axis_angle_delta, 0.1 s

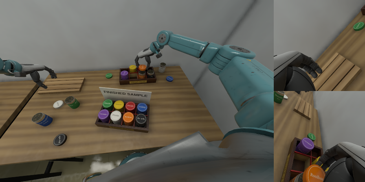R 617 -243 129, 0 2 -100, 70 72 1, 48, tips 15 14 124, 21 77 125, 4 78 125. L 658 316 143, 0 0 -100, -92 38 0, 65, tips 15 -7 125, 22 -87 125, 4 -86 125. Base. Head -20 51. Camera 140 -26 516, 58 -22 -78, -35 -94 0

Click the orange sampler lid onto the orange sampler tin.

right position: 0.2 0.1 0.0; rotation: -0.11 -0.73 -0.67 0.6; gripper: 3.3; thumb: 0.1 1.1 -0.1; index: 0.0 -0.7 -0.1; middle: 0.0 -0.3 -0.1
left position: 0.0 0.0 0.0; gripper: 6.5; thumb: 0.0 0.0 0.0; middle: 0.0 0.0 0.0
base: 0.0 0.0 0.0
